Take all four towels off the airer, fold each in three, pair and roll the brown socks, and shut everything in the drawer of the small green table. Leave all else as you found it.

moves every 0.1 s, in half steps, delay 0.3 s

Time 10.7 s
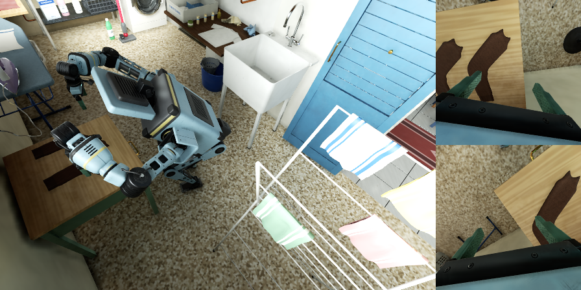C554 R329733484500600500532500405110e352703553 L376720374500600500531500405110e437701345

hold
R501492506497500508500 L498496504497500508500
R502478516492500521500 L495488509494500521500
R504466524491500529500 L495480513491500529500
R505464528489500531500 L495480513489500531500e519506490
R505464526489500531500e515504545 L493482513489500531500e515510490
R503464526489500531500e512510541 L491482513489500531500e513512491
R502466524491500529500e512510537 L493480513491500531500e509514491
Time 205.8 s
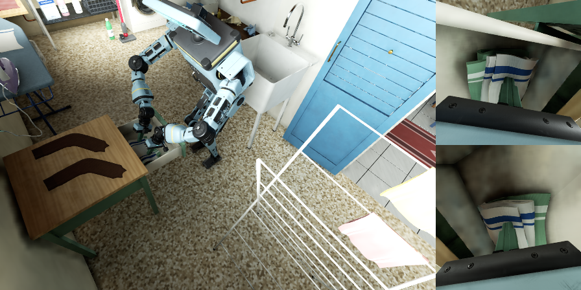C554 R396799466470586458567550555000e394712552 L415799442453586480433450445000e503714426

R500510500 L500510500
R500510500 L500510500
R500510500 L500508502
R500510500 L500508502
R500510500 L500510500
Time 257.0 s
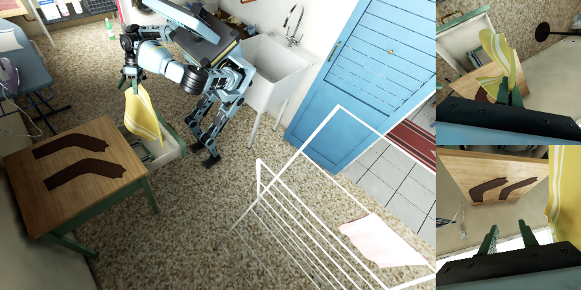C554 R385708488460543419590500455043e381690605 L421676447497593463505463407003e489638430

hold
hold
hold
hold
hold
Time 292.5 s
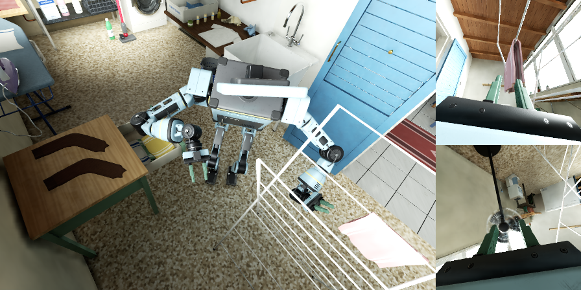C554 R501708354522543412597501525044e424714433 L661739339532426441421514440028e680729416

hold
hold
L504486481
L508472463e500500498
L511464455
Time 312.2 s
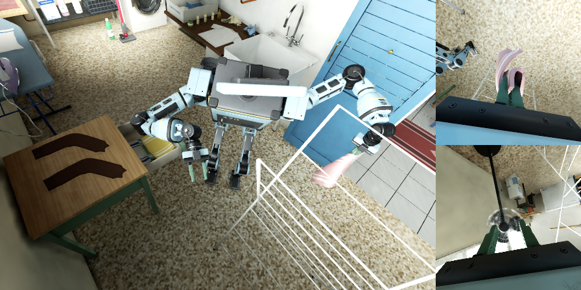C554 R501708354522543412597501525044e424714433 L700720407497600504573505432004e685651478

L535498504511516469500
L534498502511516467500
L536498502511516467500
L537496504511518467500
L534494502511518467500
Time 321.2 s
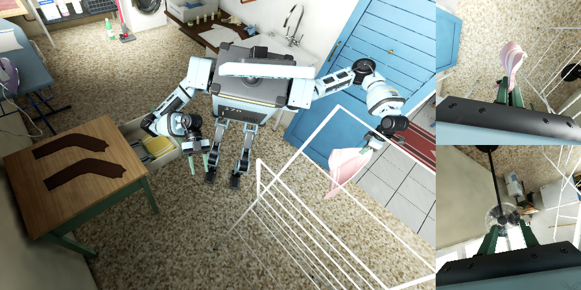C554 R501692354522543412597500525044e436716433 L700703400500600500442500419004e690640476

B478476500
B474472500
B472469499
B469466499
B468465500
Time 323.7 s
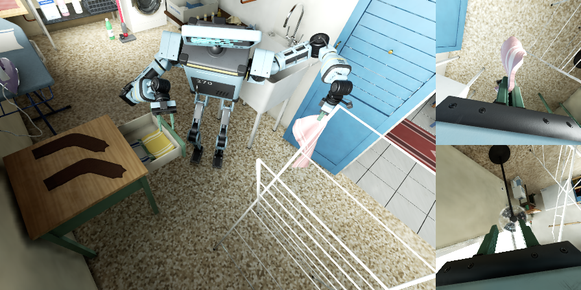C554 R460691407522543412597500525044e396716486 L660703452500600500441500419004e650640528

hold
hold
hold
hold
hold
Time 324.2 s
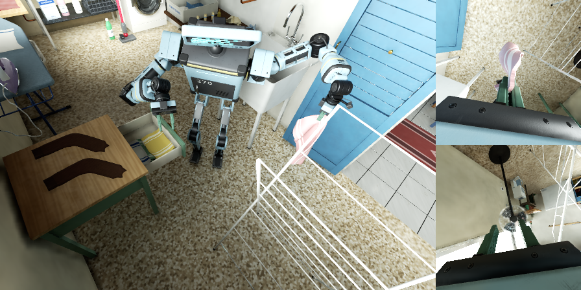C554 R460691407522543412597500525044e396716486 L660703452500600500441500419004e650640528

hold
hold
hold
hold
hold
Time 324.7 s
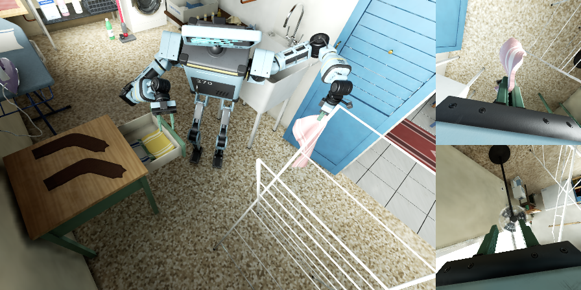C554 R460691407522543412597500525044e396716486 L660703452500600500441500419004e650640528

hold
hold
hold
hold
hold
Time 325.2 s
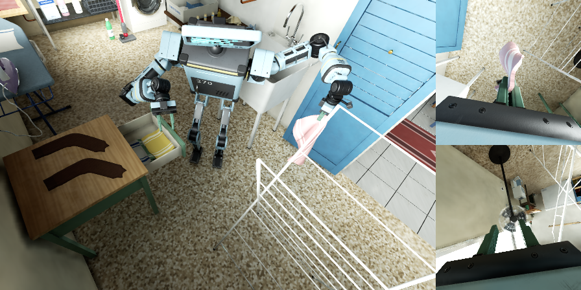C554 R460691407522543412597500525044e396716486 L660703452500600500441500419004e650640528

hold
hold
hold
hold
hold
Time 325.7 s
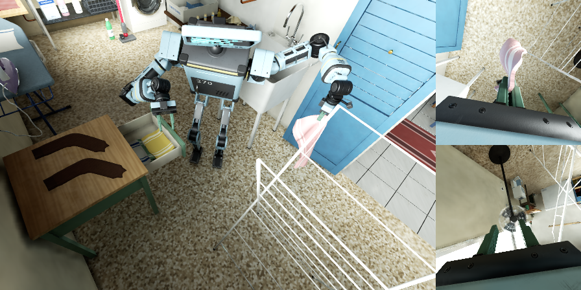C554 R460691407522543412597500525044e396716486 L660703452500600500441500419004e650640528

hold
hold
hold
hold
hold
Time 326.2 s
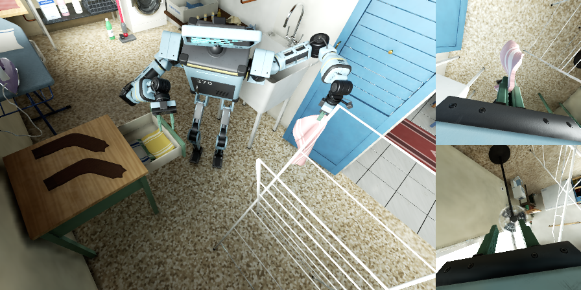C554 R460691407522543412597500525044e396716486 L660703452500600500441500419004e650640528

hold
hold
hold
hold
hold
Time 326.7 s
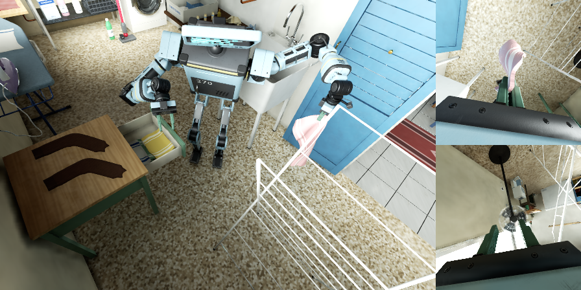C554 R460691407522543412597500525044e396716486 L660703452500600500441500419004e650640528

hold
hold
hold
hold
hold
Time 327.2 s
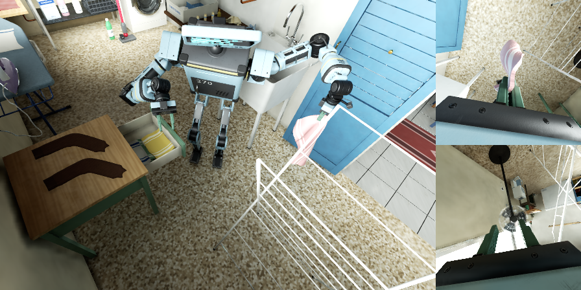C554 R460691407522543412597500525044e396716486 L660703452500600500441500419004e650640528

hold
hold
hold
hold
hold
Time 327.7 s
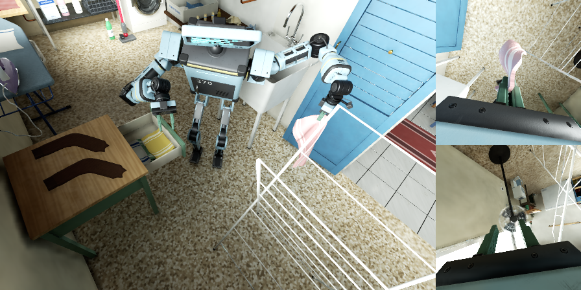C554 R460691407522543412597500525044e396716486 L660703452500600500441500419004e650640528

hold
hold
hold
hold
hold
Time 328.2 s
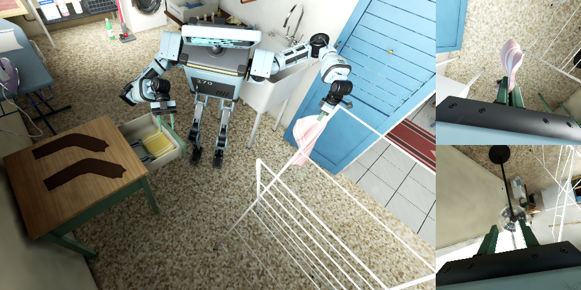C554 R460691407522543412597500525044e396716486 L660703452500600500441500419004e650640528

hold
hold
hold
Le508522503
Le515538505
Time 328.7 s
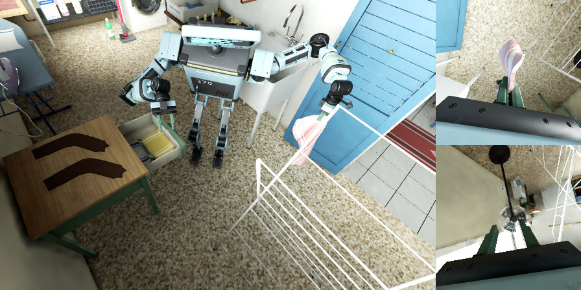C554 R460691407522543412597500525044e396716486 L660703452500600500441500419004e650640528

Le514542503
Le512538503
Le512540501
L489498495498498502500e512538499
L458492480489498507500
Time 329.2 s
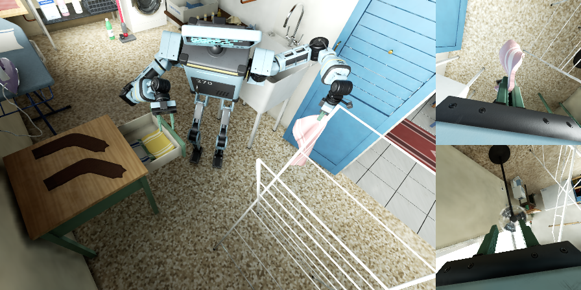C554 R460691407522543412597501525044e396716486 L660703452500600500441500419004e652647529

L430486467481496510500
L418482462479494512500
L415482461479494514500
L417482458478494516500
L417482458477494514500
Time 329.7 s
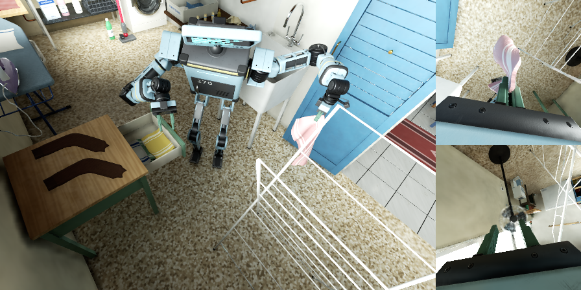C554 R460691407522543412597501525044e396716486 L652702449496600493443492418004e655654529

L417482460477494514500
L418480462477496514500
L418480462479496514500e510520479
L419480460479494514500
L419480460477494514500
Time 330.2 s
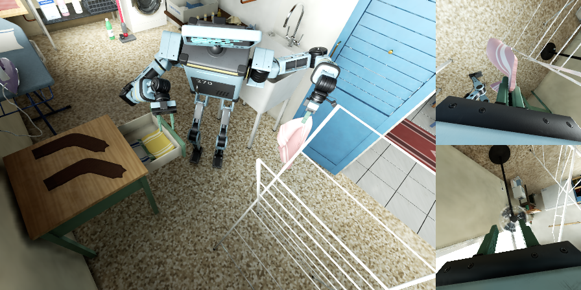C554 R460692407522543412597501525044e396716486 L629697438485595473450469419004e656657527

L418482462479496512500
L420484464487496509500
L422486464492496505500
L422488464494496503500
L422488464496496502500
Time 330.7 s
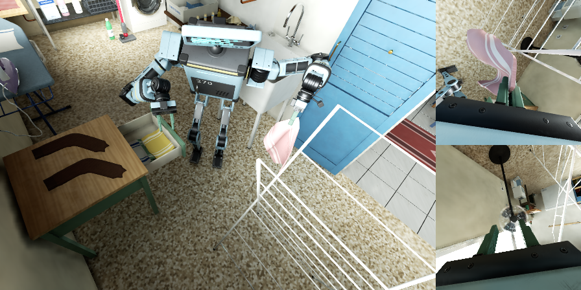C554 R460691407522543412597501525044e396716486 L607692428475586455459448425004e658661518

L424488466496494502500
L424488466494494503500
L422488466494496503500
L422488464496496502500e451534380
L424488464496494502500e444522391
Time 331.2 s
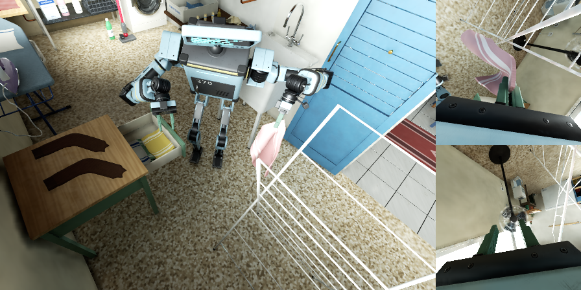C554 R460691407522543412597501525044e396716486 L586688418475583450463444426004e658668490

L424486466494494503500e437510402
L422488468494496503500
L428488469496492502500
L444492480500482502500
L457492488504474504500
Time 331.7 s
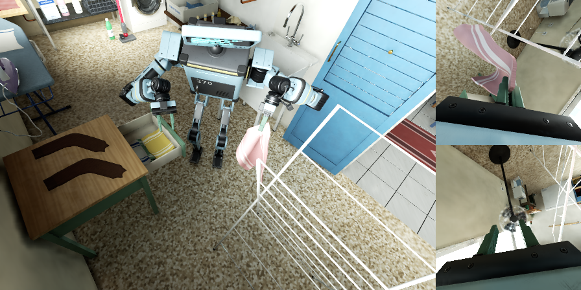C554 R460692407522543412597501525044e396716486 L565685409476580445468440427004e644677459

L463492494506470503500e449476455
L463492494508470503500e450462461
L463492494508470503500e452458467
L463494496508470503500e447458469
L463492496506470503500e447458473
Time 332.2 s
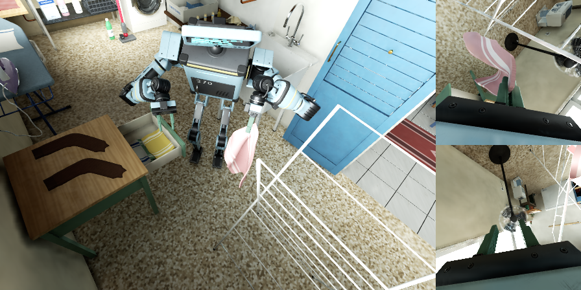C554 R460691407522543412597501525044e396716486 L550682404484581443483441421004e627675441

L463492496506470503500e449456477
L463492496508470503500e450454481
L461494496508470503500e448456485
L461492494508470503500e446454488
L463496496508470503500e449458491
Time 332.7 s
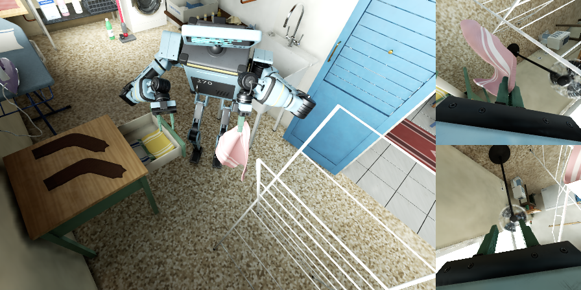C554 R460691407522543412597501525044e396716486 L540680402498584446508446416004e613663433

L463488496506470503500e449454495
L464494498508470503500e449458497
L461492496506470503500e446458500
L461494496506470503500e444460502
L461494496508470503500e446460506
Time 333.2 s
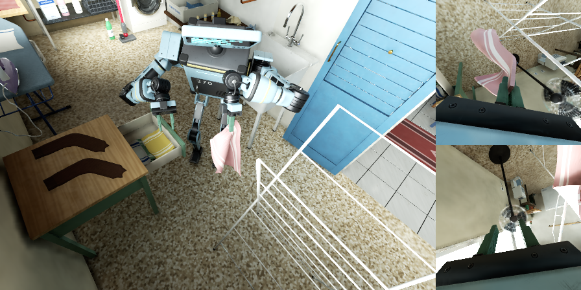C554 R460692407522543412597501525044e396716486 L530678401510588454533453418004e599651430

L461492496508470503500e447462508
L462492498506470503500e447466510
L466492498506474503500e451472509
L480494498e473484507
L494498499500496502500
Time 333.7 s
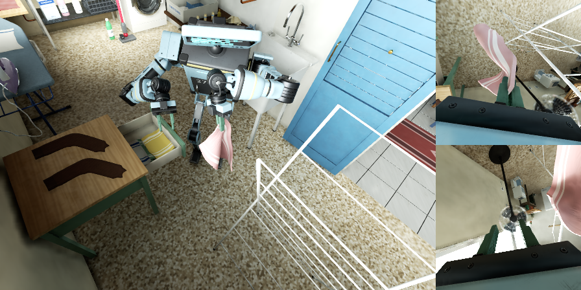C554 R460691407522543412597501525044e396716486 L520677400520591465556460428004e584640431

hold
hold
hold
hold
B500500499
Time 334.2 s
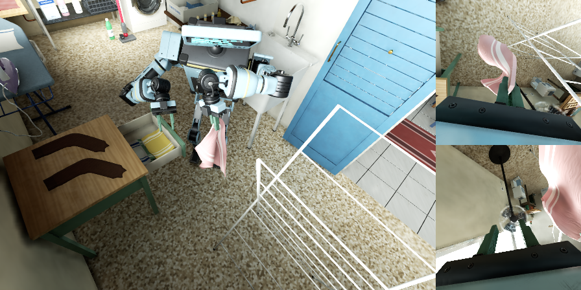C554 R460691407522543412597501525044e396716486 L515675400522593470565463434004e578637433

B500499492
B499498481
B497497468
B496496456
B495495446
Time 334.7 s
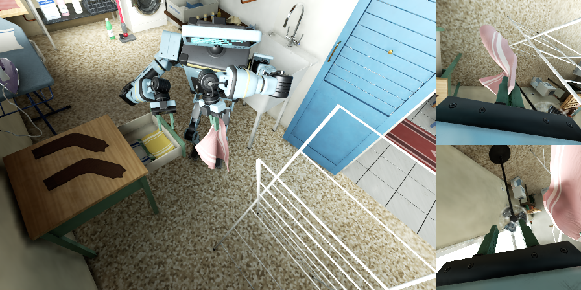C554 R459691408521543412597501524044e395716487 L514676400522593469565463433004e577637432

B495494438
B494494432
B494493427
B494493423
B494493422
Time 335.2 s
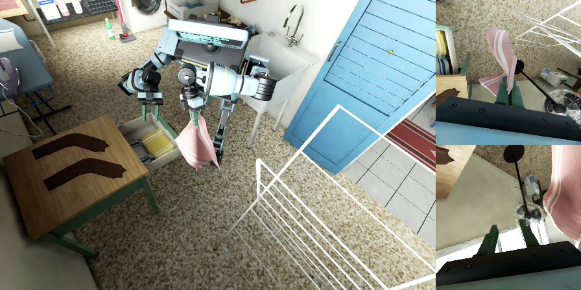C554 R436691422506543410600501507044e387716512 L489676405516593466552463423004e556637426

B493493424
B494493428
B494493433
B495494440
B496495448
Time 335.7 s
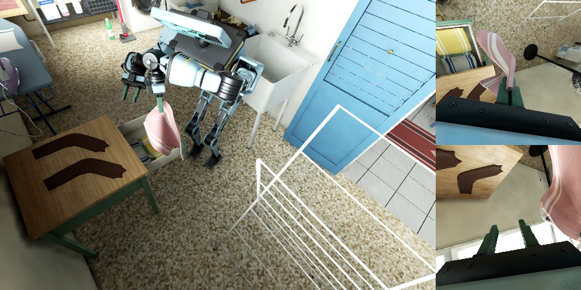C554 R404692454480543412598500478044e383716554 L450676423506593463529463412004e521637424

L502500500 B497496459
B497497470
B498499482
hold
hold
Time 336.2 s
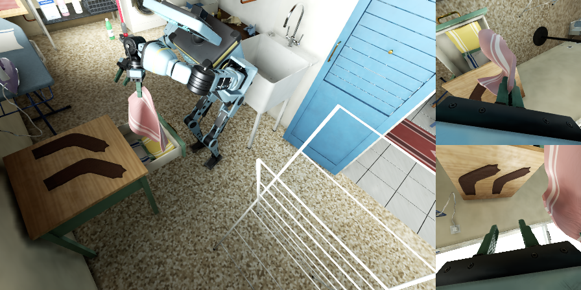C554 R387691484462543418591500458044e387716585 L425676443498593462509463408004e494637429

hold
hold
hold
hold
hold
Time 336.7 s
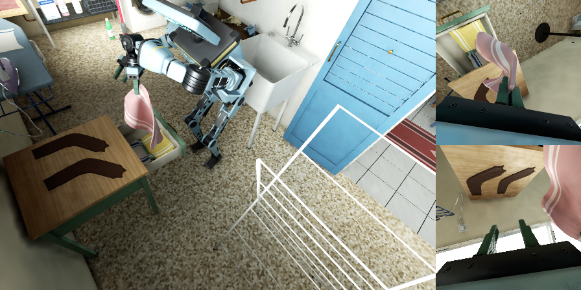C554 R386692488460543419590500455044e388716589 L422676446497593463506463407004e491637430

hold
hold
hold
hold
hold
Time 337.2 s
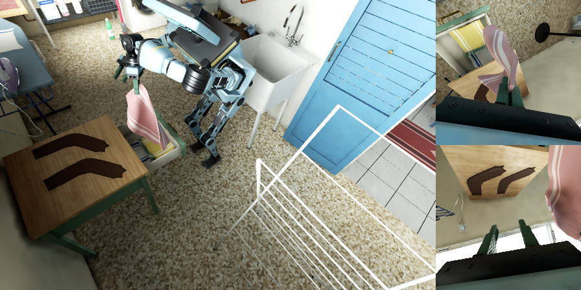C554 R386691488459543419589500455044e388716590 L422676446497593463506463407004e491637430

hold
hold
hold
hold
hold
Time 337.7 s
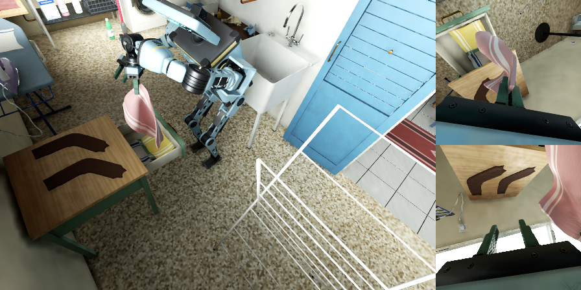C554 R386691488459543419589500455044e388716590 L422676446497593463506463407004e491637430

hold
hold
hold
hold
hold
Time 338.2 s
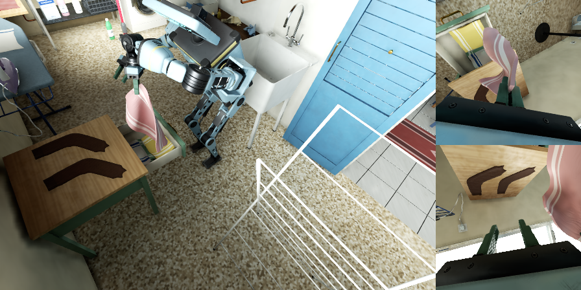C554 R386691488459543419589500455044e388716590 L422676446497593463506463407004e491637430

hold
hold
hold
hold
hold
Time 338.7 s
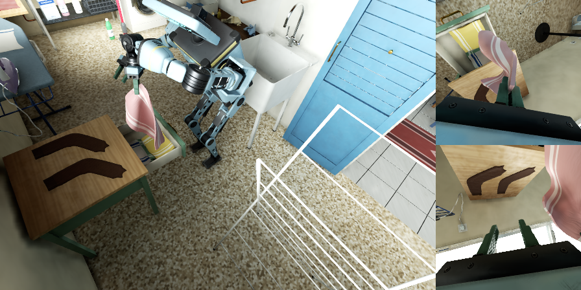C554 R386691488459543419589500455044e388716590 L422676446497593463506463407004e491637430

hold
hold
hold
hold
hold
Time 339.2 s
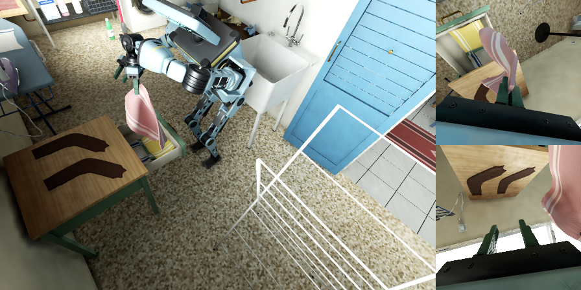C554 R386691488459543419589500455044e388716590 L422676446497593463506463407004e491637430

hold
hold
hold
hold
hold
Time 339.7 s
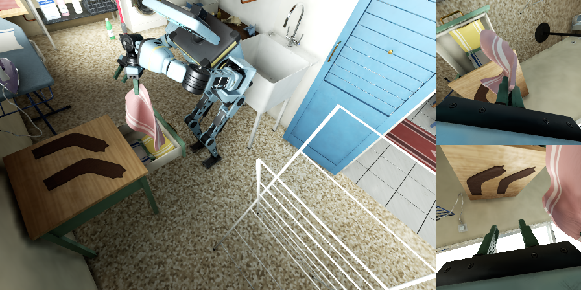C554 R386691488459543419589500455044e388716590 L422676446497593463506463407004e491637430

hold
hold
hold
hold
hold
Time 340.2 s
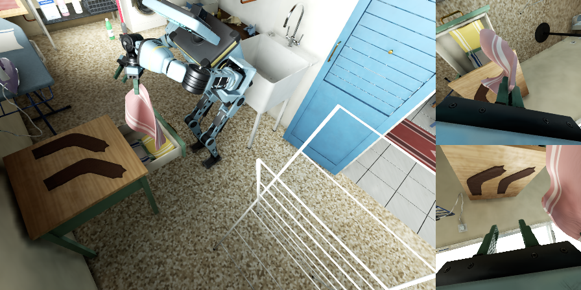C554 R386691488459543419589500455044e388716590 L422676446497593463506463407004e491637430

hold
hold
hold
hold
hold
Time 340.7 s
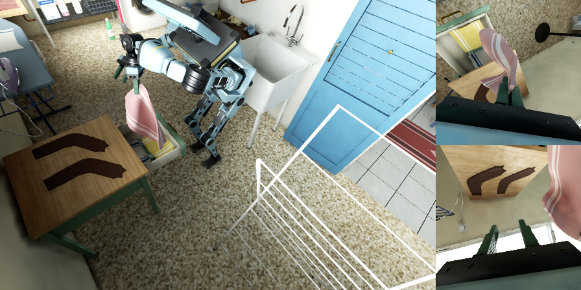C554 R386691488459543419589500455044e388716590 L422676446497593463506463407004e491637430

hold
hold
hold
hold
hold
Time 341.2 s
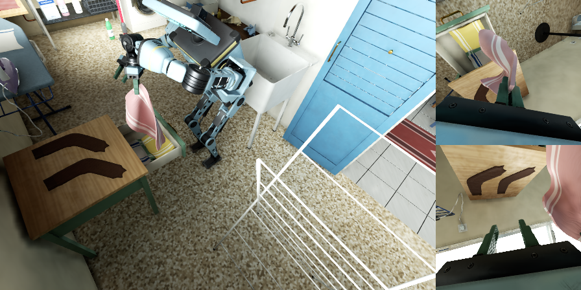C554 R386691488459543419589500455044e388716590 L422676446497593463506463407004e491637430

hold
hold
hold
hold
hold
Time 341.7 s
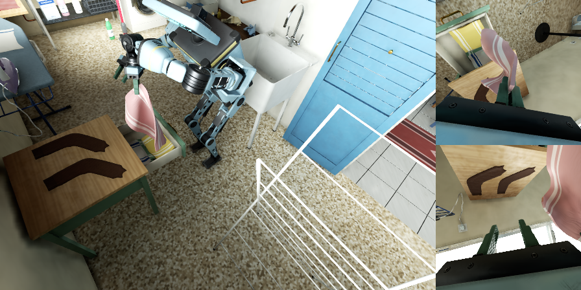C554 R386691488459543419589500455044e388716590 L422676446497593463506463407004e491637430

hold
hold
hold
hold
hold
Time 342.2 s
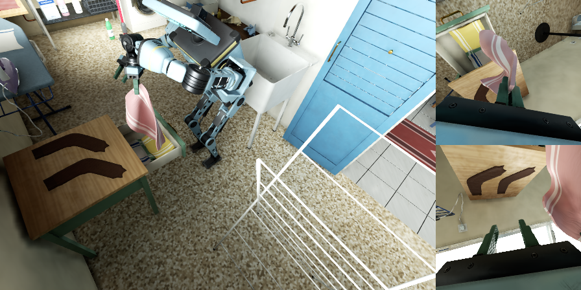C554 R386691488459543419589500455044e388716590 L422676446497593463506463407004e491637430

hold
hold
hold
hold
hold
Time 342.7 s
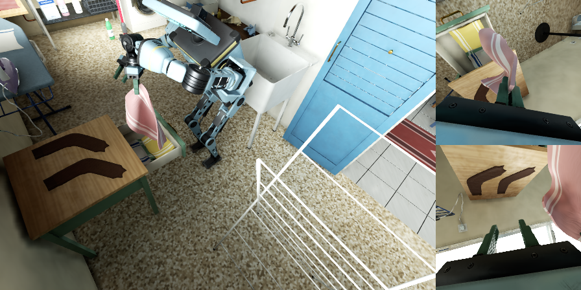C554 R386691488459543419589500455044e388716590 L422676446497593463506463407004e491637430

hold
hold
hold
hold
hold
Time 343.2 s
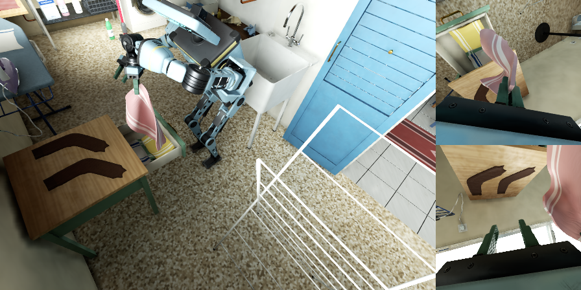C554 R386691488459543419589500455044e388716590 L422676446497593463506463407004e491637430

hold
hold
R510504483494490503500
R521508466491478507500
R524510459489474507500
R526508461487472507500
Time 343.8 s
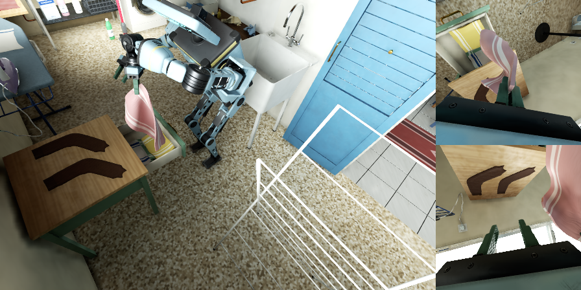C554 R386691488459543419589500455044e388716590 L422676446497593463506463407004e491637430

R526508461487472507500
R524508461487474507500
R524508461487474507500
R526508461487472507500
R528508463489472507500
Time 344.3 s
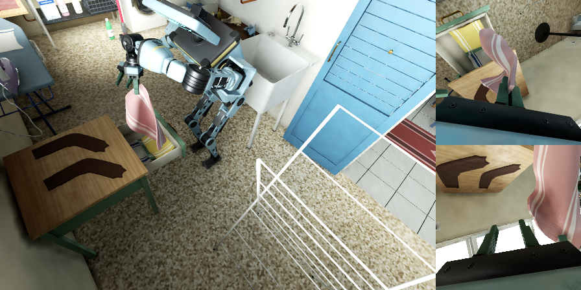C554 R392694478477532408597503477044e391720590 L422676446497593463506463407004e491637430

R526508463489474507500
R526508463487474507500
R524510463487474507500
R516508458492484505500
R509508451498494502497
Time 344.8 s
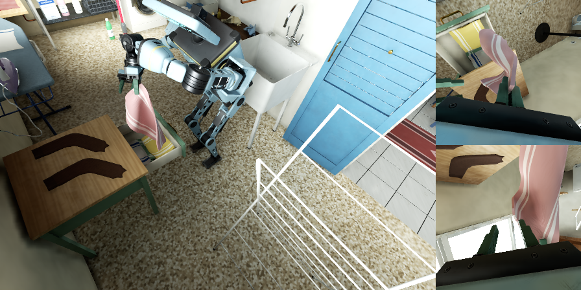C554 R399696467499520402600509501044e392721589 L422676446497593463506463407004e491637430

R509508447
R507508447
R507508449
R505508453
R503506472
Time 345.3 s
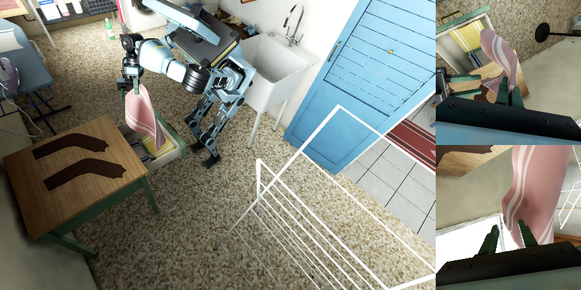C554 R403698455511514402598513513041e391720580 L422676446497593463506463407004e491637430

R501502490
hold
hold
hold
hold
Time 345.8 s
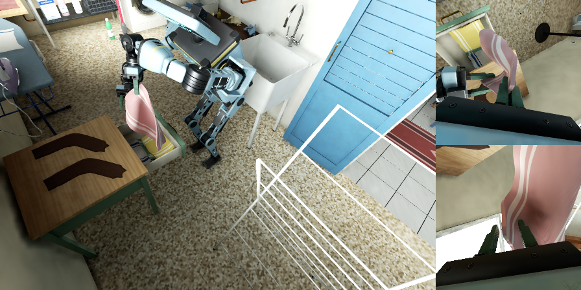C554 R404699445511515402598513513041e393721571 L422676446497593463506463407004e491637430

hold
hold
hold
hold
hold
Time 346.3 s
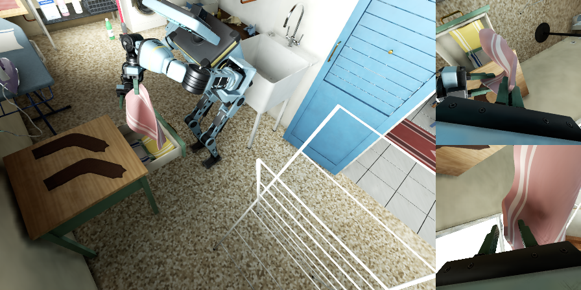C554 R404699445511515402598513513041e393721571 L422676446497593463506463407004e491637430

hold
hold
hold
hold
hold
